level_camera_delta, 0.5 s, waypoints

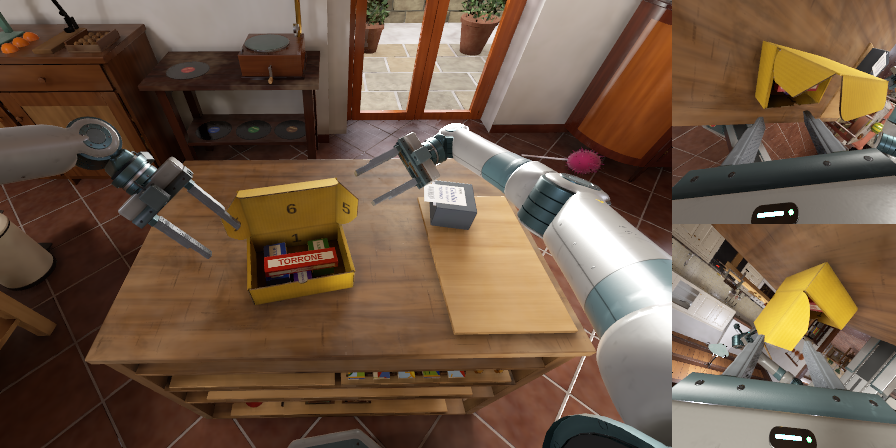R 79 494 551, -87 18 -47, 49 49 -72, 72. L -238 490 388, 62 77 -14, 70 -46 55, 72. Base. Head -9 49. Camera 688, 0 75 66, 100 0 0

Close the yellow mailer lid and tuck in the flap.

R500500500500500500500 L450499517478484460500 B500500500 E500500
